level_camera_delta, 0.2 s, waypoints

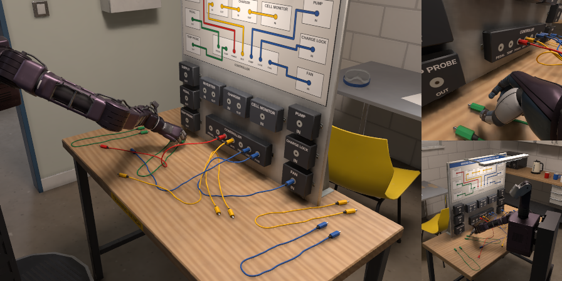R -127 730 1482, 23 76 60, 92 4 -39, 15, tips 13 20 104, 13 59 105, 5 37 62, -8 34 56, -18 32 50. Base. Camera 1568, 0 45 89, 100 0 0

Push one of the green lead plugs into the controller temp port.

R509527521498499497500t500499500i500500500m500500500r500501500l500500500 B500500500
